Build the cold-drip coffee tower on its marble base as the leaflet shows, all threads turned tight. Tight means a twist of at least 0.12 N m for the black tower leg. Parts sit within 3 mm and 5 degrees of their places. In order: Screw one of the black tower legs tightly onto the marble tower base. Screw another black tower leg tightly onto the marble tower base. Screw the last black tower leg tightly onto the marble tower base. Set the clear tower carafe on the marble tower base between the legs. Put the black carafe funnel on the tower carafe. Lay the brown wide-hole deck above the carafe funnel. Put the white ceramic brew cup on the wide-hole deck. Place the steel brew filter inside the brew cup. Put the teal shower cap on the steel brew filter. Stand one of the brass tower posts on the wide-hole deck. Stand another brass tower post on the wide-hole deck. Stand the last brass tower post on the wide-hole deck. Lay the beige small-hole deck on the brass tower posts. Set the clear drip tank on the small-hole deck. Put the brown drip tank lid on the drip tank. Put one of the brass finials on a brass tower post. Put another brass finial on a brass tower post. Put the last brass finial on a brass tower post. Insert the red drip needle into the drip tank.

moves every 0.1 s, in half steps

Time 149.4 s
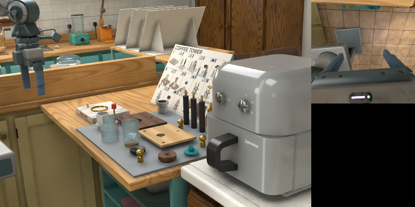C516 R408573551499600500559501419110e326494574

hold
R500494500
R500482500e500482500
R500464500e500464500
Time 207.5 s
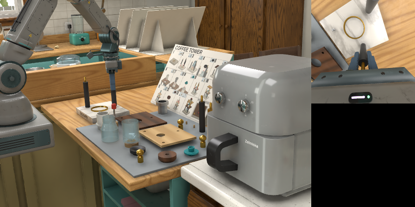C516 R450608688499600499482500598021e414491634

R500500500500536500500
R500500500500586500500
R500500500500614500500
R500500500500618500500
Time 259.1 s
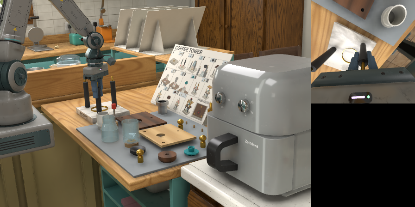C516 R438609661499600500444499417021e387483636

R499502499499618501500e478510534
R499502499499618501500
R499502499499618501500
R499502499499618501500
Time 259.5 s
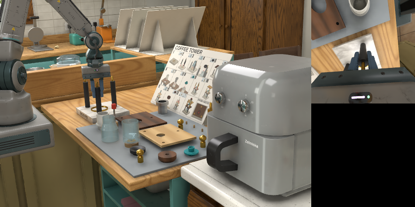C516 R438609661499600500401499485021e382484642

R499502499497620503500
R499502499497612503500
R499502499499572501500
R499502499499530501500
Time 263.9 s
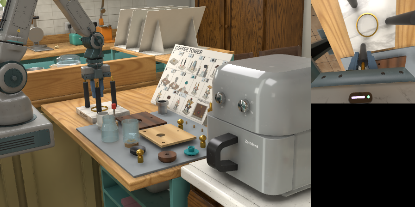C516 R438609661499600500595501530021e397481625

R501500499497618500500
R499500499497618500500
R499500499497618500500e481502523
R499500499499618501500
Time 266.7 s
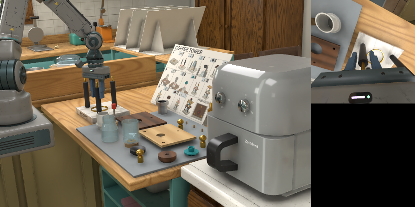C516 R438609661498600499416499555034e378488649

R499468499
R500444500
R500428497
R501424496
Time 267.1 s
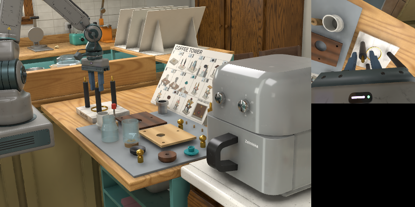C516 R438600661499600500416499555034e374484642

R504426493
R511442480500486500530
R521462461500462500500
R527484443500438500500
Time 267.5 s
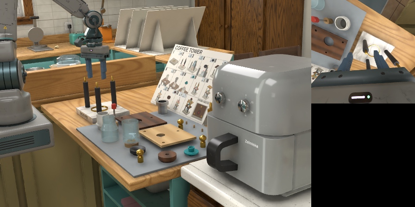C516 R440588657499600500411499545064e373479630

R533502432500420500500
R534516419500412500500
R538524406500410500500
R538526398500408500500
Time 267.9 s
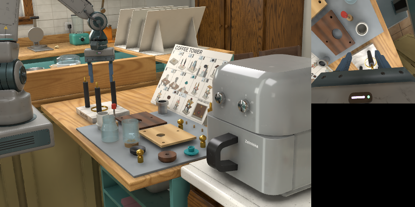C516 R447590641499600500401499489064e380477623

R535526395501406499500
R528526396500404497500
R524526398499404499500
R522528396499406499500
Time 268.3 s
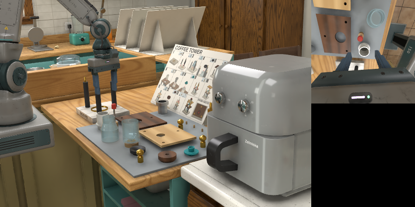C516 R452595621500600500428500431064e387477618

R518530392500410500500
R512530401500414500500
R510530421499416499500
R505534449499432499500
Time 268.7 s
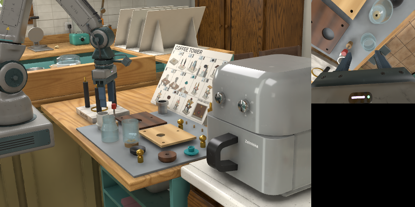C516 R455601601500600500480500402064e396479615

R502540472499462499500
R500534489499486499500
R500520497
hold
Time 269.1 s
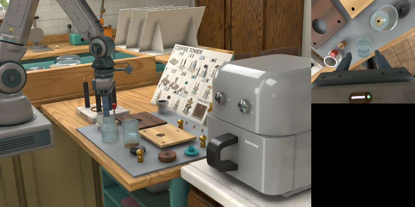C516 R456608598500600500498500400064e402481615

hold
hold
R501512499
R501526496501500501500
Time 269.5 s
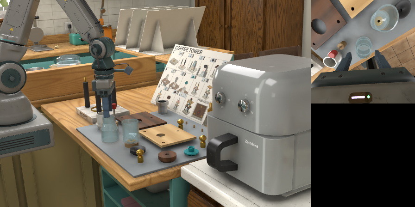C516 R455609597500600500498500400064e403481616

R501534496
R500528497
R499516499
R500506500
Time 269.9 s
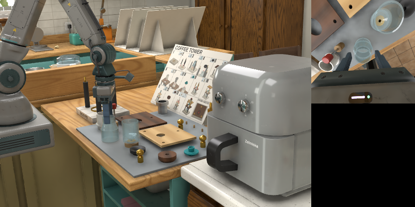C516 R456614597500600500498500400064e408483616

hold
R500500500500500500460
R499500501500500500460
R500500500500500500460
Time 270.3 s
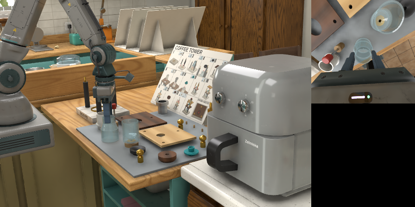C516 R456614597500600500497500400045e408483616

R500500500500500500490
R500500500500500500490
R500500500500500500490
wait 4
R499476501
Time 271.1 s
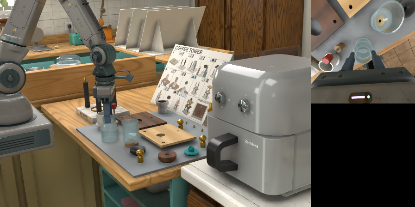C516 R456614597500600500497500400045e408483616

R499450501500498500500
R497420509500492500500
R499404516500486500500
R499390527500480500500
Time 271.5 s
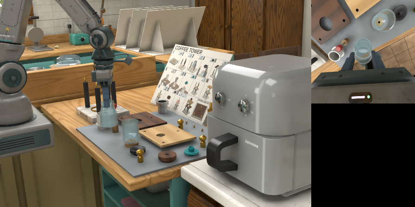C516 R456597599500600500504500400045e395478612

R496386535500476500500
R494398552500476500500
R491420572499476501500
R488444599499474501500
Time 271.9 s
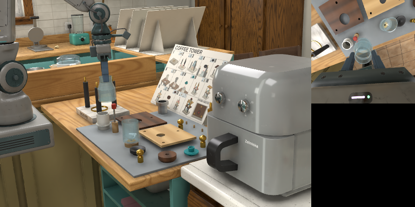C516 R454579611500600500521500402045e380474602

R482458622500474500500
R477466633500474500500
R471468636500472500500
R467470638501472501500
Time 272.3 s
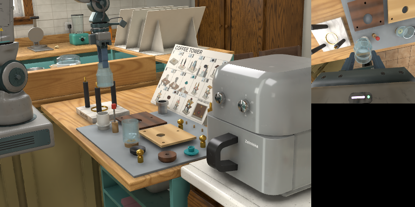C516 R449572638500600499539499408045e378474602

R463470636503472500500
R458478635503472500500
R457488631501474501500
R460504617501476501500
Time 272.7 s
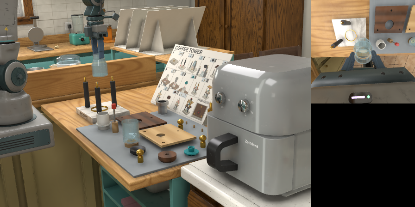C516 R441568664500600499556500417045e379475610

R466516595500480500500
R476536563501480499500e505510547
R484556540500480500500
R489588526501478501500
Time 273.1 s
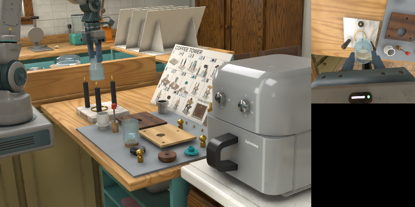C516 R436576676500600499567500426045e381477620

R493612519500478500500
R495620514500478500500
R495610511501480499500
R496586507
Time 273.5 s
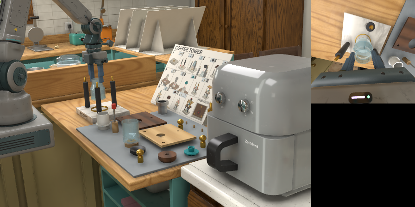C516 R435599679500600500577500436045e386481633

R499560501500494500500
R500530500500498500500
hold
hold
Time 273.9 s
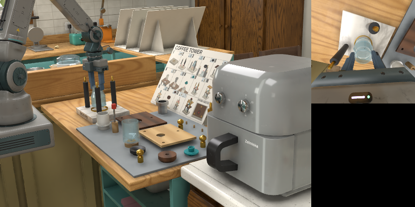C516 R435605679500600500578500437045e389484637

hold
hold
R500502500
R501506499
R501510499
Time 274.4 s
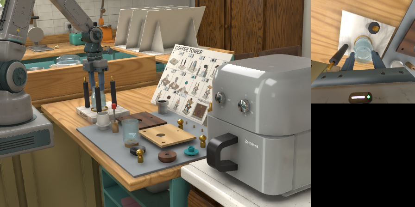C516 R435606679500600500578500437045e389484638

R500512500
R500512500
R500510500
R500510500
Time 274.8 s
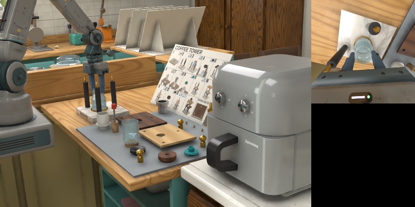C516 R435608679500600500578500437045e390485639

R500508500
R500506500
R500504500
R499504499
R500506500
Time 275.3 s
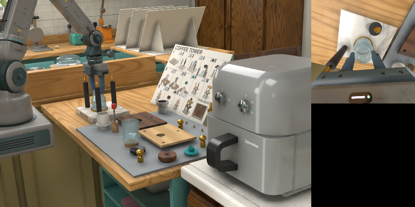C516 R435609679500600500578500437045e391485640

R500500500
hold
hold
hold
hold
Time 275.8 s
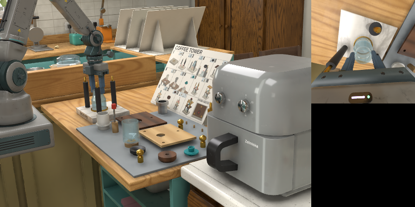C516 R435609679500600500578500437045e391485640

hold
R499500499500500500513
hold
hold
hold
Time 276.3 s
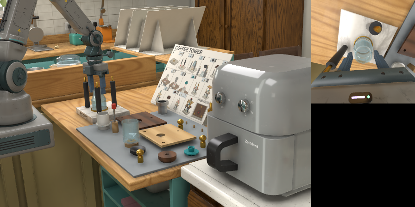C516 R435609679500600500578500437058e391485640

R500492500
R501472499
R503448497500502500500
R505430489500506500500
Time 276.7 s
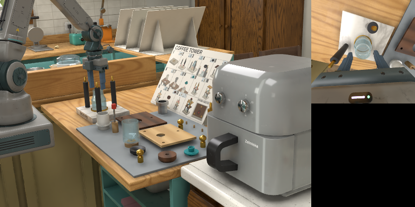C516 R435602679500600500577500436058e389483636

R512424473500514500510
R526422447500528500500
R537428422500538500500
R546438403500542500500
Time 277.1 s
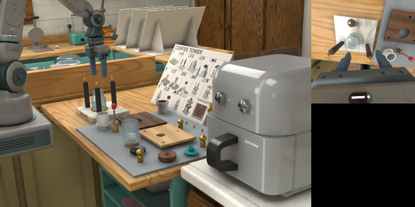C516 R441587667500600500563500422068e385478624

R551456393499544501500
R550480390499546501500
R549504389500546500500
R550520385500546500500
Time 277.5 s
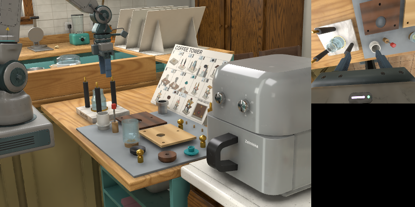C516 R451584645500600500536500407068e384476614

R553526379500546500500
R554530375500546500500
R553532373499546499500
R552532372499548499500
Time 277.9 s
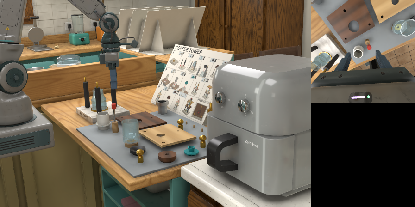C516 R461590620500600500504500400068e390477614

R550530373499548499500e560518519
R549530372500548500500e568524516
R549530372500548500500
R547530370500548500500
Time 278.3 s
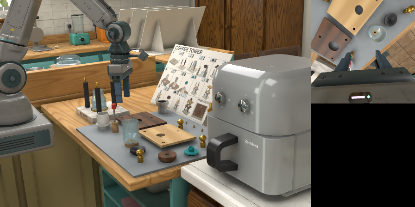C516 R471596595500600501470501405068e404482617

R545530373499548499500
R540536378499546499500
R535546392499544499500
R530562415500542500500
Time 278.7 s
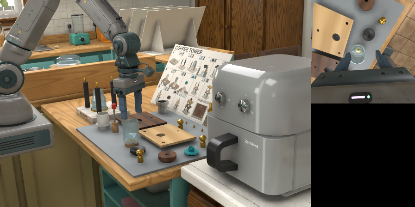C516 R479605571500600500441500419068e421490613

R522576440500538500500
R513582460500534500500
R508578474499524499500
R504564487499512499500
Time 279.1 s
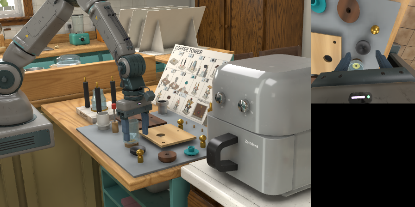C516 R482621563500600500426500433068e435500609

R500546497
R500522500
hold
hold
hold
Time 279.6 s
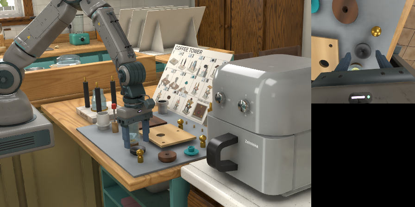C516 R482625563500600500426500433068e438503608

R501514501
R503528500
R501534499e521522498
R500528500
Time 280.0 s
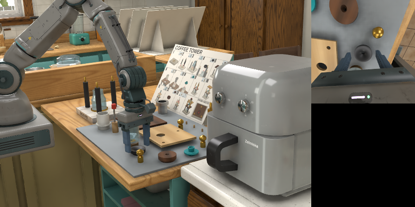C516 R482629563500600500426500433068e441506607

R499516501
hold
R500502500
R500500500500500500460
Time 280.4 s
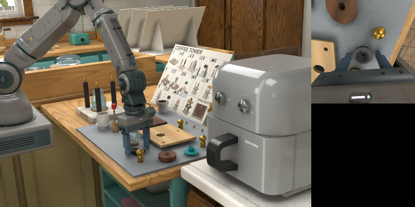C516 R482631563500600500426500433068e442507607

R500500500500500500460
R500500500500500500460
R500500500500500500490
R500500500500500500490
R500500500500500500490
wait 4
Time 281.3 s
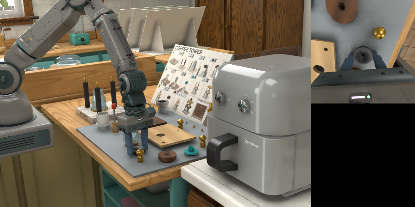C516 R482631563500600500426500433051e442507607

R500478500
R500452500
R499426504500492500500
R496414507500484500500
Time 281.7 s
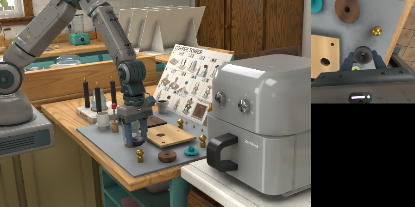C516 R482621564500600500428500431051e438503609

R495402514500474500500
R492398520500470500500
R489418528499468501500
R487444540500468503500
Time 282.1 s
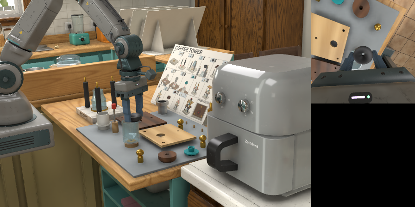C516 R480603568500600500444500417051e425492611

R480466561500468503500
R475474584500468500500
R462478608500464500500
R457478622500460500500e424468524
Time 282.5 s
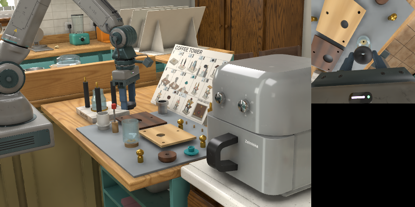C516 R474598586500600500465500406051e413485614

R454478628501456501500e423470520
R453478630501456501500
R451478628500456500500
R451476628500454500500
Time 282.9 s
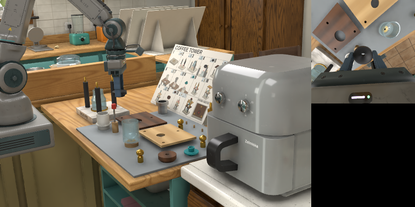C516 R465593612500600500495500400051e397480617

R450476630501454501500
R448478628501454501500
R447478627500454500500
R446476625500454500500
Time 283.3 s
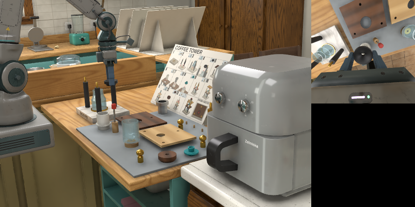C516 R454589638500600499528499404051e388477615

R444476627501456501500
R446478625501456501500
R445484620501458501500
R448492611500458500500
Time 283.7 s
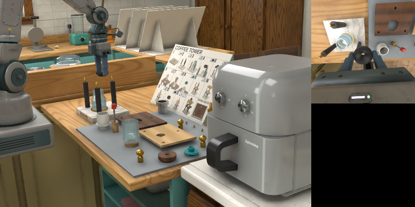C516 R443585662500600500555500417051e384477618

R455514593500460500500
R465538577501462501500
R473560557501468501500
R481570543500474500500e514520561
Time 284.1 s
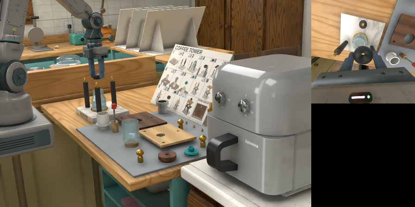C516 R436593677499600499574500433051e386479627

R488566524501484499500
R493552513
R499528501
hold
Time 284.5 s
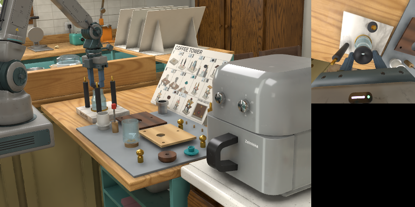C516 R435602679500600500577500436051e388482635

hold
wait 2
R501502501
R501506501
R501510501
